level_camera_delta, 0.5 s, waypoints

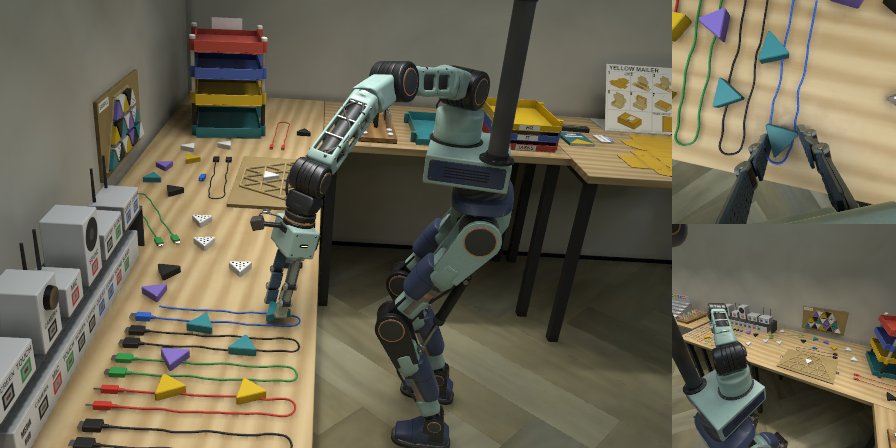R -74 745 1176, -20 97 -10, -43 0 90, 46. Base. Camera 788, 3 43 90, 100 -7 0

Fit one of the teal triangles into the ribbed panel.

R499416566496497497495
